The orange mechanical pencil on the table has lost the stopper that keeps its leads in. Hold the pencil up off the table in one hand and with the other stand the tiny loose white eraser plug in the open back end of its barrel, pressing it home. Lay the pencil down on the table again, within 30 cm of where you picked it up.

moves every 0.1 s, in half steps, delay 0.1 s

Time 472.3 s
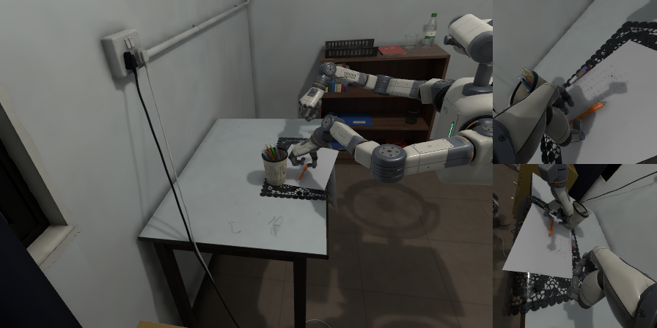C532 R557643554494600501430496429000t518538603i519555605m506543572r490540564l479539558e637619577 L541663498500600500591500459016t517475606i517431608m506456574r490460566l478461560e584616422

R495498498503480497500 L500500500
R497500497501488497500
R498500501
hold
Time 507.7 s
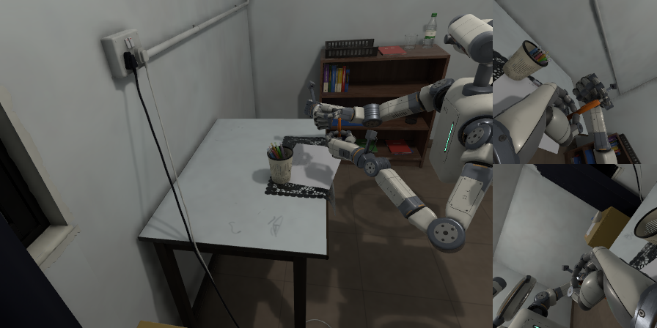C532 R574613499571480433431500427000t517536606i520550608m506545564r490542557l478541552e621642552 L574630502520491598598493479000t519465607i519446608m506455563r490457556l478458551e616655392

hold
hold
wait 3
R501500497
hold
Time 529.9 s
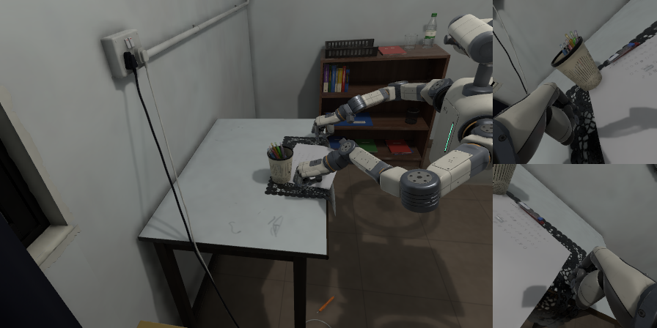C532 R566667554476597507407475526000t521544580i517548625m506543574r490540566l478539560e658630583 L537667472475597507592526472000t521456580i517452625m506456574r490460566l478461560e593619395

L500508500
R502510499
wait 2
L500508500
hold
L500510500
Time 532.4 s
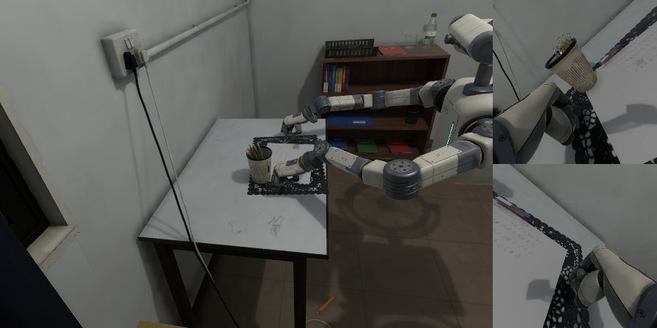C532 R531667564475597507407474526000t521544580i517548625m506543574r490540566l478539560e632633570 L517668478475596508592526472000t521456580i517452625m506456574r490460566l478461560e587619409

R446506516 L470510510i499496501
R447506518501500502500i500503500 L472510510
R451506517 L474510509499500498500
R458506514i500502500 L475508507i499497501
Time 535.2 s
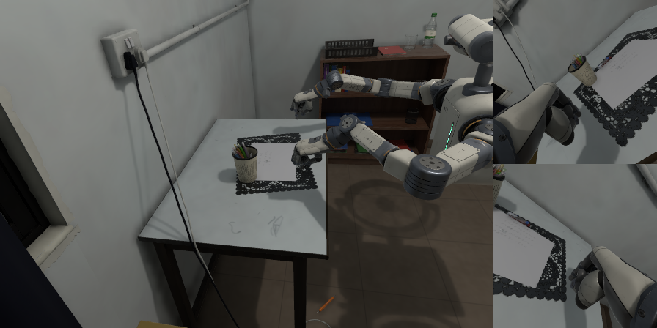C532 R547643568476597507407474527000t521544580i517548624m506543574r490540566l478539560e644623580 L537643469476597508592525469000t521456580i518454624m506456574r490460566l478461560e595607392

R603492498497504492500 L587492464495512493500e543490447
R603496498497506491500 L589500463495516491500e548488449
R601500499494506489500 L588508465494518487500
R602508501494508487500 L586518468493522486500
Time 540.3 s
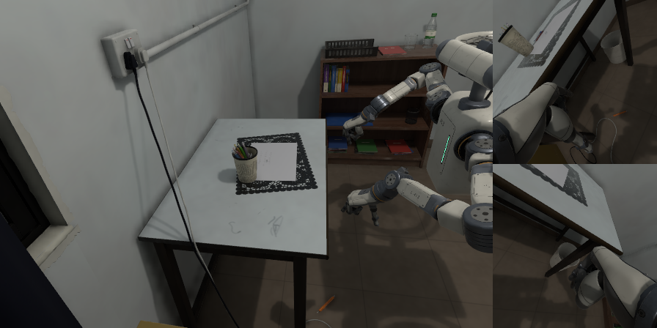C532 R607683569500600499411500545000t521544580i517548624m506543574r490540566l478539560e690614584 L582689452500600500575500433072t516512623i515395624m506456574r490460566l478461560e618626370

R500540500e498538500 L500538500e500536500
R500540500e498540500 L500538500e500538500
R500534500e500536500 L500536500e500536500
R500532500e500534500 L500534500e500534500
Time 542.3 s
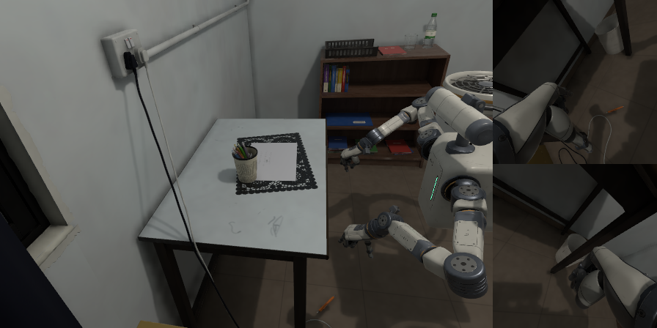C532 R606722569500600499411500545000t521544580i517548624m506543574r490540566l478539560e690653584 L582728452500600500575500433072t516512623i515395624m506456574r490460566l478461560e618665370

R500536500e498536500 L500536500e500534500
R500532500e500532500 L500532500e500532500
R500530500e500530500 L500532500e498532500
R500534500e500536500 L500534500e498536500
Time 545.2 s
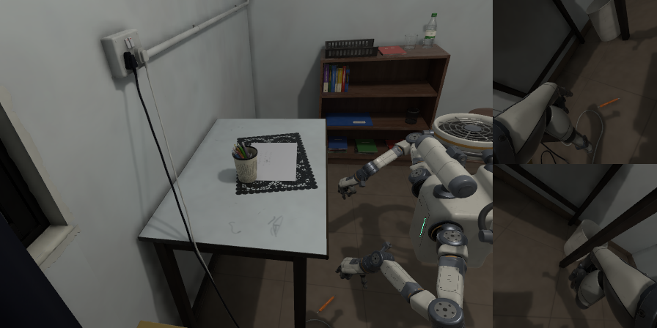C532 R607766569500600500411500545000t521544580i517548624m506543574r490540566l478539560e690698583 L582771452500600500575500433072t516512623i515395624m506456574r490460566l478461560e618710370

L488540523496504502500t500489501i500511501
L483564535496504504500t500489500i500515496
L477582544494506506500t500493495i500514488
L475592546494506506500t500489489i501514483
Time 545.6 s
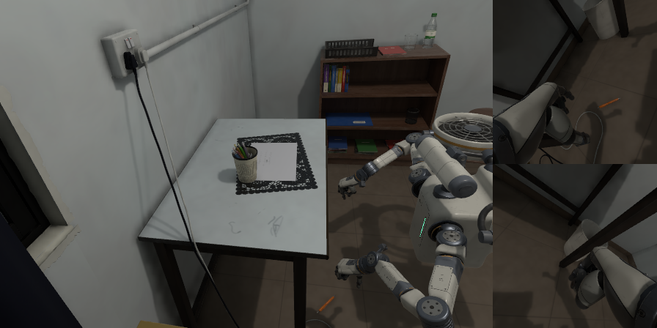C532 R607766569500600500411500545000t521544580i517548624m506543574r490540566l478539560e690698583 L579781458498600497573500431049t516498624i515411623m506456574r490460566l478461560e608717378

L475594546494506506500t500488483i501511487
L475596544496504506500t500490486i501510494e466556561
L475598540496504506500t501488492i501505499e474554560
L477596536t501491497i501505500e484556557
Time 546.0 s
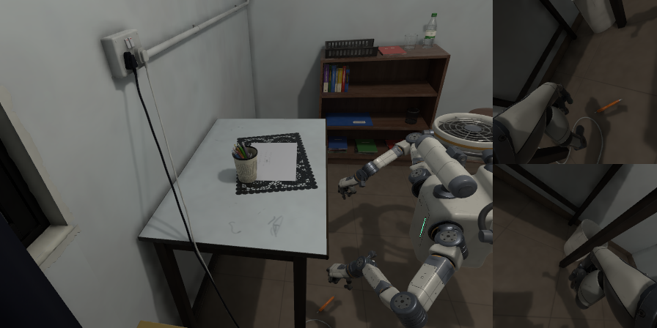C532 R607766569500600500411500545000t521544580i517548624m506543574r490540566l478539560e690698583 L574799466494600494570500429029t516485609i516425608m506456574r490460566l478461560e601726388

L477598536498502504500t500499499i500503499m500500499r500500499l501499499e490558559
L476598534498502504500t500501500i500502500m500500499l501500500
L478598532t500499500m501500500
L480592528500502502500m500500501
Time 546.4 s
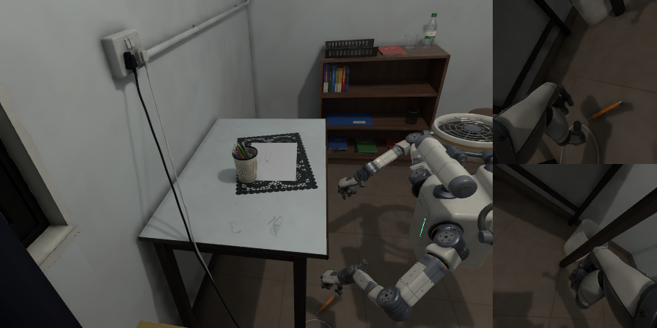C532 R607766569500600500411500545000t521544580i517548624m506543574r490540566l478539560e690698583 L569820474492599492569500427021t517479606i517430607m506456574r490460566l479461559e599738401

L484582523t500499500
L487560517t500498499i500504499m500500499l500499499
L491538509t500499500i500501500m500500499l500499500
L494518504m500500499
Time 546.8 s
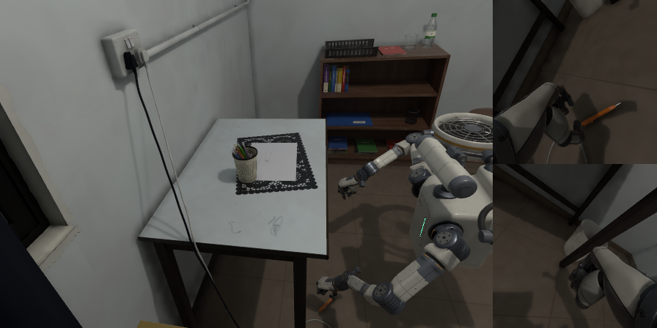C532 R607766569500600500411500545000t521544580i517548624m506543574r490540566l478539560e690698583 L566837479491599492568500427018t517477606i517431608m506456574r490460566l479461560e601748412

Li500498500m500500501r500500501
hold
hold
L506510506500498500500l500501500
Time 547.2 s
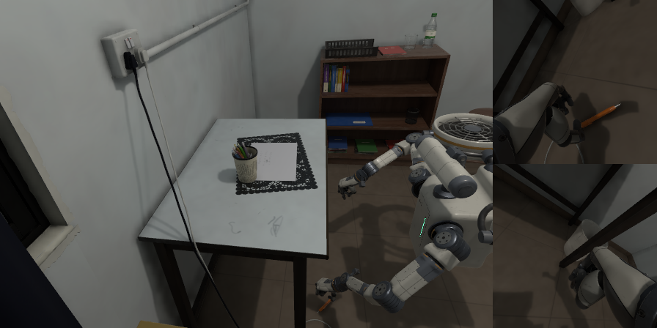C532 R607766569500600500411500545000t521544580i517548624m506543574r490540566l478539560e690698583 L565840480491599492568500427017t517476606i517431607m506456574r490460566l479460560e602750414

L513522513
L513544515500498500500
L507558512
L506562506500498500500
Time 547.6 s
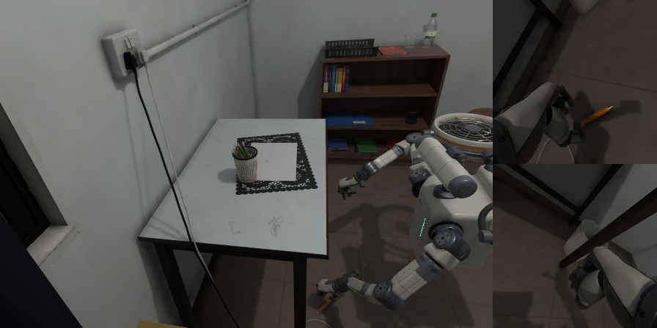C532 R607766569500600500411500545000t521544580i517548624m506543574r490540566l478539560e690698583 L567847482491599492569500428017t517476606i517430607m506456575r490460566l478461560e604754418

L502554502
L502542500
L502528500
L500518500
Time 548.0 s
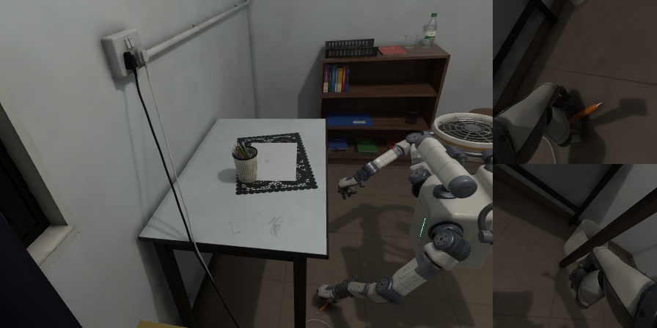C532 R607766569500600500411500545000t521544580i517548624m506543574r490540566l478539560e690698583 L568857483492599492570500428017t517476606i517430607m506456575r490460566l478461560e610760427

L500514500
L500512500
L502512500
L502510500498500500500i499499502
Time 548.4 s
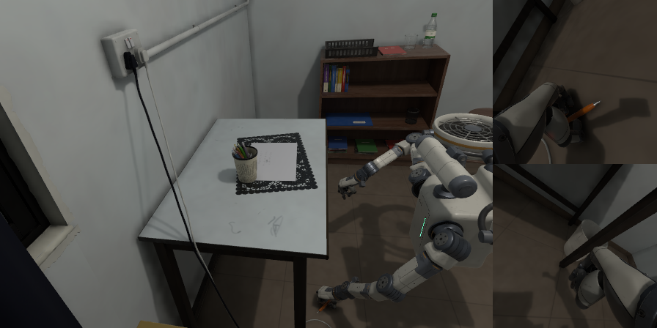C532 R607766569500600500411500545000t521544580i517548624m506543574r490540566l478539560e690698583 L567859483491599492570501429017t517476606i517431606m506456575r490460566l478461560e612762431

L504510498
Lt500497500i500501501m500500499r500500499l501499499
L504510498t501494499i501504500m500500497r500500497l501500497
Lt501493499i501505500
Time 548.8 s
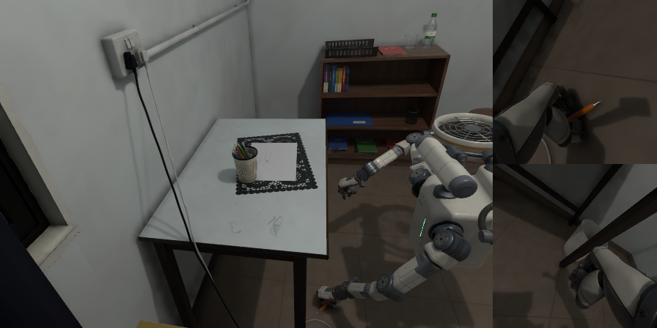C532 R607766569500600500411500545000t521544580i517548624m506543574r490540566l478539560e690698583 L567859483491599492570501429016t517475605i517432605m506456573r490460565l479461559e612762431

Lm500500497r500500497l501500497
Li500503501m500500497r500500497l501499497
Lt500500501i500501501m500500497
Lt500502501i500500501m500500497r500500497l500500498
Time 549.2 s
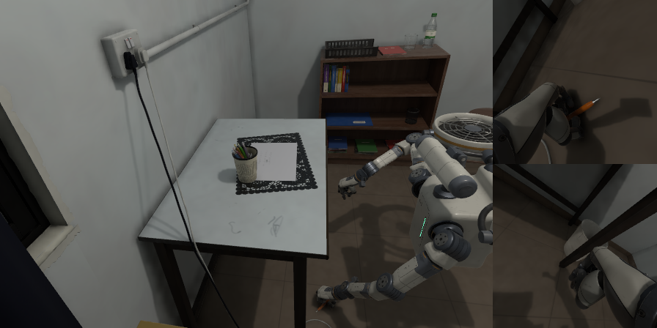C532 R607766569500600500411500545000t521544580i517548624m506543574r490540566l478539560e690698583 L567860484491599492570501429009t517470605i518434605m506456570r490460562l479460555e613762432

Lt500503501i500499501m500500497r500500497l500500498
Lr500499498l500499499
Lt500504501i500499502r500498500l500499500
Lm500500501r500499501l500500501
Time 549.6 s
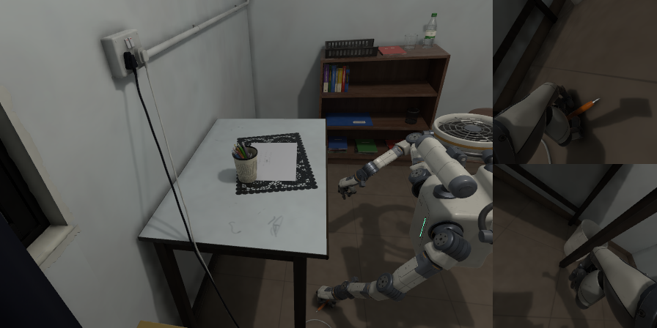C532 R607766569500600500411500545000t521544580i517548624m506543574r490540566l478539560e690698583 L567860484491599492570501429011t517471605i518434605m506456567r490459559l479460553e613762432

L506506496i500498502m500500502r500500502l500501502
L506500498m500500503r500500502l500501502
L504498498t500498500i500503501
Lt500496500m500500499r500499499l501499499
Li500505500m500500497r500500497l501499498
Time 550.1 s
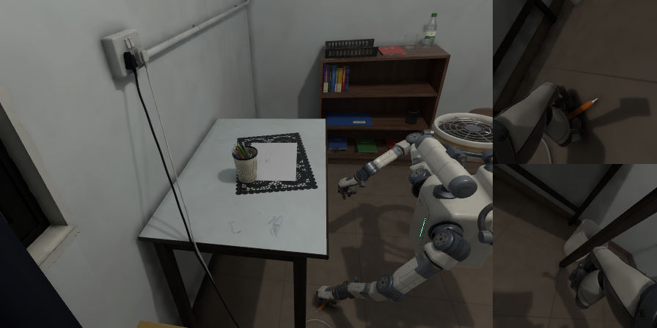C532 R607766569500600500411500545000t521544580i517548624m506543574r490540566l478539560e690698583 L567859483491599492570500429013t517473605i517432607m506456569r490459562l478460556e612762431

Lt500497500r500500497l501499498
Li500502500m500500497r500499497l500499498
Lt500498500i500502500l500499498
Lt500498500i500503500m500499498
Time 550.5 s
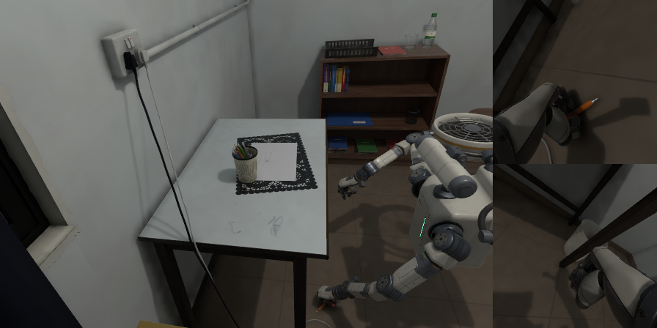C532 R607766569500600500411500545000t521544580i517548624m506543574r490540566l478539560e690698583 L567859483491599491570500429006t517468605i518437606m506456566r490458558l479459553e612762431

Lt501498500r499499499
Lt501497499i501503499m500499499
hold
L500498500i500502500
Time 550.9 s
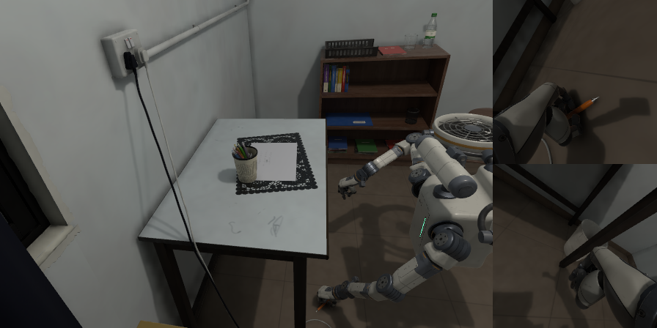C532 R607766569500600500411500545000t521544580i517548624m506543574r490540566l478539560e690698583 L567859483491599491570500429003t518466605i519440606m506455564r490457557l479458552e612761431

Lt500498500i500502500
Lt500500501i500501501
Lm500501501r500501501l500501501
L500500500t500499500m500501503r500501502l500501502
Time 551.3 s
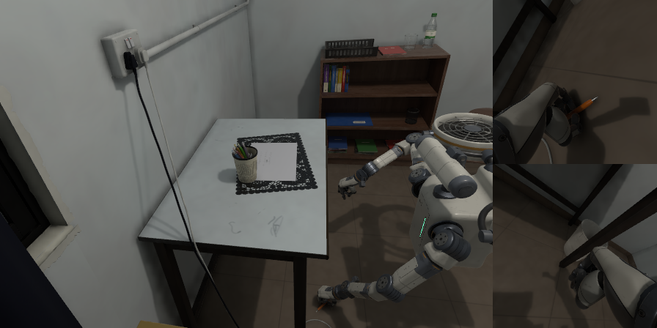C532 R607766569500600500411500545000t521544580i517548624m506543574r490540566l478539560e690698583 L567859483491599491570500428001t518465605i519441607m506455564r490457557l478458552e612761430

Li500501500
Lr500501502
Lm500500501l501500501
Li500502500m500500501
hold
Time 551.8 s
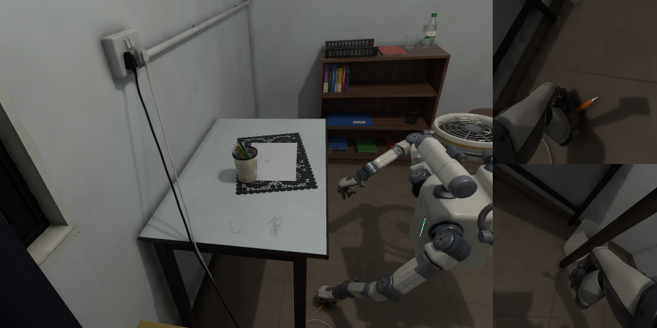C532 R607766569500600500411500545000t521544580i517548624m506543574r490540566l478539560e690698583 L567859483491599491570500428000t518464605i518442607m506456567r490459560l479460554e612761430

L500500500i500502499
Lt500498500
hold
hold
L500498500
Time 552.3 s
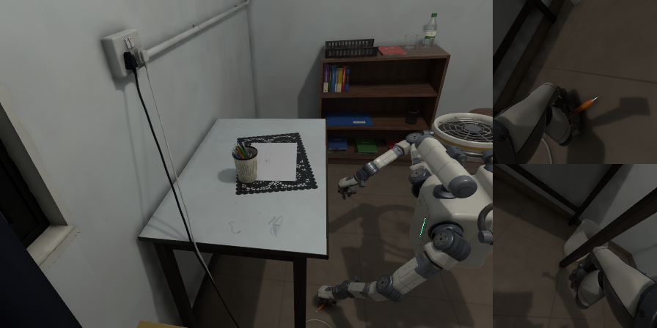C532 R607766569500600500411500545000t521544580i517548624m506543574r490540566l478539560e690698583 L567859483491599491570500428000t518464606i518442607m506456567r490459560l479460554e612761430

L500494500
L500488500
L500482500
L500478500
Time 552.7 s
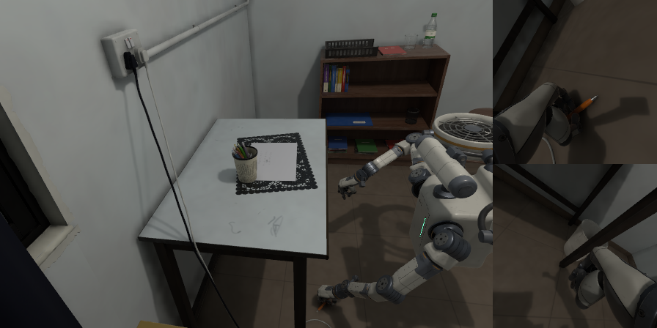C532 R607766569500600500411500545000t521544580i517548624m506543574r490540566l478539560e690698583 L567857483491599491570500429000t518464606i518442607m506456567r490459560l479460554e611761429

L500474500
L500476502
L500484500
L500492500
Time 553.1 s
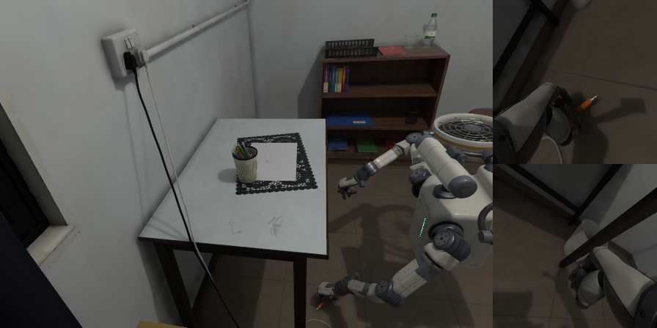C532 R607766569500600500411500545000t521544580i517548624m506543574r490540566l478539560e690698583 L568852483491599491570500429000t518464606i518442607m506456567r490459560l479460554e608758424

hold
hold
hold
L500480498
L502456496
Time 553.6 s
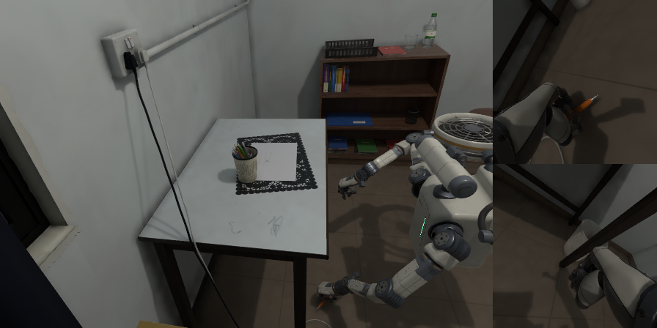C532 R607766569500600500411500545000t521544580i517548624m506543574r490540566l478539560e690698583 L568851483491599491570500428000t518464606i518442607m506456567r490459560l479460554e607757422

L503430490
L507414487500498500500t500498499e472456442
L509406483i501502499e474450442
L512406479500498498500t500497499i501503499m500500499r500499499l500500499e480450443
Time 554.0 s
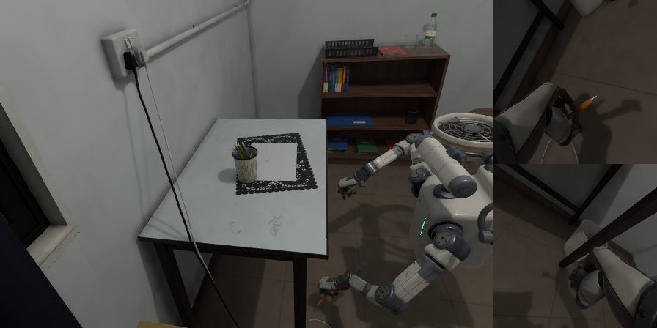C532 R607766569500600499411500545000t521544580i517548624m506543574r490540566l478539560e690698583 L568837482491599491570501429000t518464606i518442607m506456567r490459560l479460554e604752413

L512406477500496498500m500499498r500499498e486452447
L512408475t500497498l500499498e490454451
L512408473500496500500i500504498m500499498r500499498e494454452
L514408469500494500500m500500498e498452452
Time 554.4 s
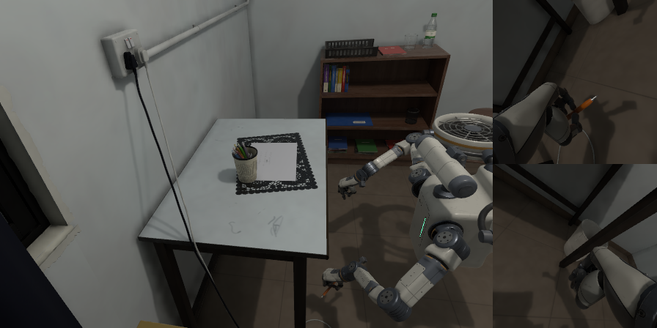C532 R607766569500600500411500545000t521544580i517548624m506543574r490540566l478539560e690698583 L571817477491599491572500430000t518463606i519442608m506455566r490458559l478459553e601741401

L516410467500494498500t500497499l500500499
L515410465500496498500r500500499
L515410465500494498500
L517412463498494500500
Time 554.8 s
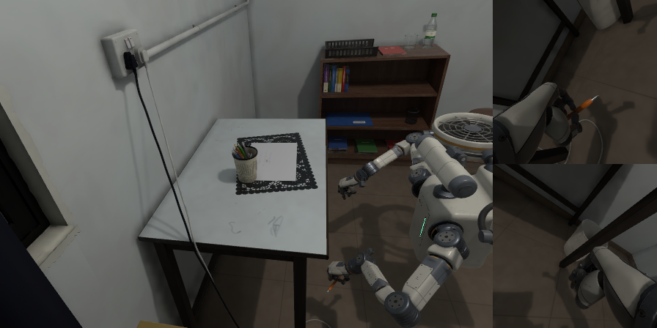C532 R607766569500600500411500545000t521544580i517548624m506543574r490540566l478539560e690698583 L575795468491599491574501433000t518464606i518442607m506455564r490457557l478459552e602729388

L519414460498494500500
L519414458500494498500
L517422461500494498500e523452462
L515432465500494500500e524458468
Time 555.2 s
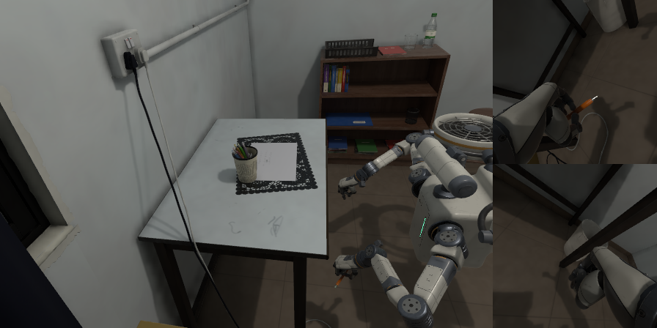C532 R607766569500600499411500545000t521544580i517548624m506543574r490540566l478539560e690698583 L579776460492599491577501436000t518464606i518442607m506455564r490458557l478459552e607719379

L510450475500494500500e518470477
L507468483
L503484492
Lt500498499i500502499m500500501r500500501l501500501
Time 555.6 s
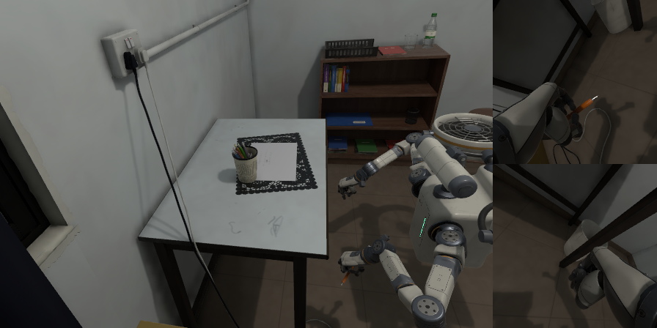C532 R607766569500600500411500545000t521544580i517548624m506543574r490540566l478539560e690698583 L582767455492599491579501439000t518464606i518442607m506455564r490458557l478459552e610714375

Lm500500502r500501502l501501502
Lm500501503
Lr500501502l500501502
R500496500 L500496500
